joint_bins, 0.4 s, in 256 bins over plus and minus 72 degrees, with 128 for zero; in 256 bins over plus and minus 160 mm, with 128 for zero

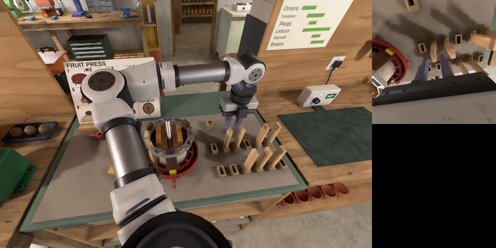R joints -26 106 84 111 73 89 -86, 626 -237 1044, 0 0 -100, 1 -100 0, 28. Torso joints 676. Base. Camera 250 -11 1468, 69 -10 -72, -14 -99 0

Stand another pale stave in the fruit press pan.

129 127 131 128 130 127 128 0 128 128 128 128
